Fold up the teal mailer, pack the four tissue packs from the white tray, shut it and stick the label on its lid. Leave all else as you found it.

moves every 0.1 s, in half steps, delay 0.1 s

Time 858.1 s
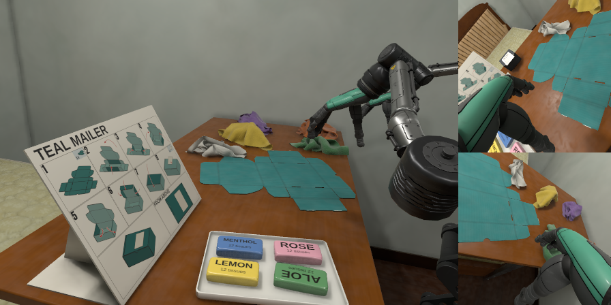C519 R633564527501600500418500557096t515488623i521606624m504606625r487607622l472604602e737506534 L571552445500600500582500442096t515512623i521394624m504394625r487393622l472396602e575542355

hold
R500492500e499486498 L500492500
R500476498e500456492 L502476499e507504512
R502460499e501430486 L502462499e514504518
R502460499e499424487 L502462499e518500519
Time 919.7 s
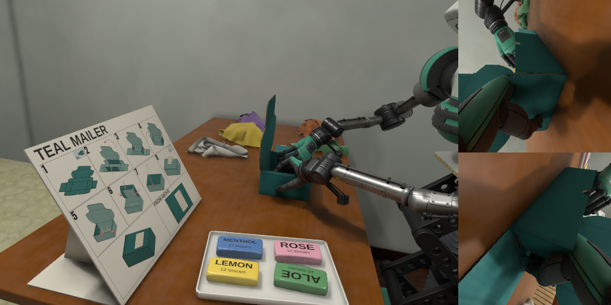C519 R556602523426557536469519407000t516541623i521553625m503552625r487549621l472551610e667562571 L543600470438569537463516408015t514465622i521435625m504436624r488438622l472436610e615560367

Lt503481493i500513496r500501500
hold
Lt503484495i500511497
Lt503486496i499509498m500503499
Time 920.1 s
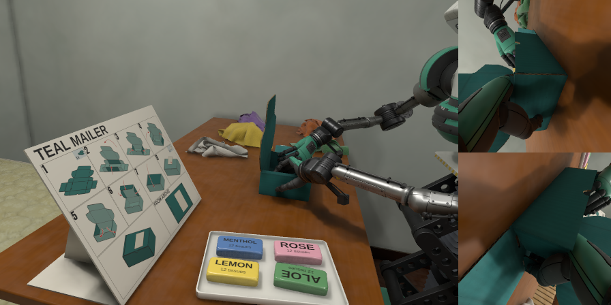C519 R556602523426557536469519407000t516541623i521553625m503552625r487549621l472551610e667562571 L543600470438569536463515408013t514465622i521436625m504437625r488439622l472437610e615560367

Rt503534480m501494497 Lt503488497i499508498m500502499
Lt504483494i500511497m500504499
L496526499t505475489i500516494m500506497
Lt505474488
L498526501t505472487i499518494m501508497r500503500l500502500
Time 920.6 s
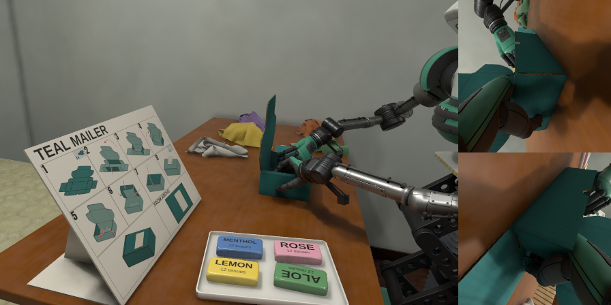C519 R556602523426557536469519407000t516541623i521553625m504552625r487549621l472551610e667562571 L543600470438569536464515408012t514464622i521437625m504438624r488439622l472437610e615560367

L499526504t505472487
Lt505471487r500505498
Lr500506498
hold
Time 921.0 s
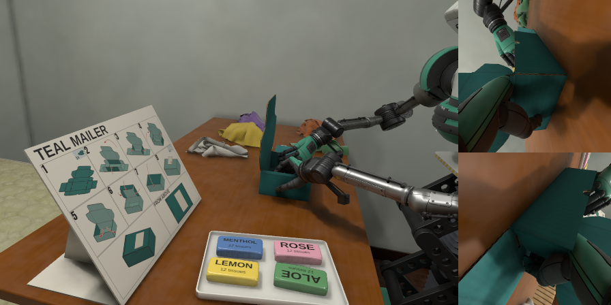C519 R556602523426557536469519407000t516541623i521553625m504552625r487549621l472551610e668562571 L543600470438570536464515408009t513464622i521439625m505440624r487441622l472439610e615560367

Lt504480492i500510496m500504498r501503499
Lt501495499i500502500m500501500r501500500
L497526503t500501500i500499500m500499500r500499500l500499500
L499528504i500499500m500498500r500498500l500498500
hold
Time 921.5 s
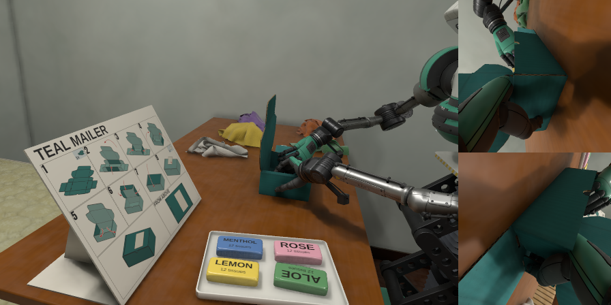C519 R556602523426557536469519407000t516541623i521553625m504552625r487549621l472551610e668562572 L543600470438569536463515408014t513467623i521438625m505439624r488440622l473439610e615560367

L498526501
Lm500501500
L498526501m500501500
Lt501496499
Lt503502501i500499500m499501501r500505500l500505500
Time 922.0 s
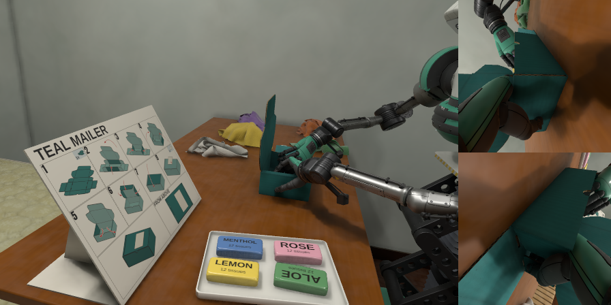C519 R556602523426557536469519407000t516541623i521553625m504552625r487549621l472551610e668562572 L543600470438570537463516408016t513469623i521437625m505438624r488439622l473437610e615560367

Lm499503501l500506500
Lt502502501r500506500l500506500
Li500499500m500505500r500500499l500506500
Lt501491498i500503499m501502499r500500499l500498500
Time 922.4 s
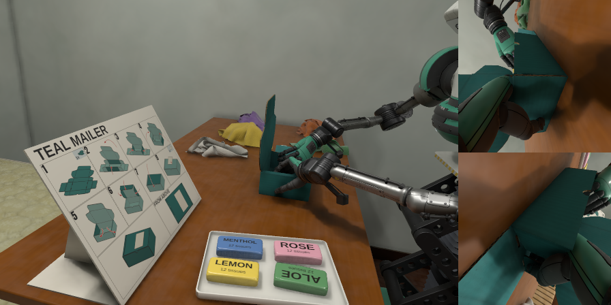C519 R556602523426557536469519407000t516541623i521553625m504552625r487549621l472551610e668562572 L544600471439570537462516409018t515471624i521436625m504440625r487443622l472443610e614560368

Lt503477493i499511497m501504498
Rt502534480m501493496 Lt504466485i499517494m501507495r500504498
Lt504466485i499514495m500508496
Lt504466484i500512495m500507497l500503499
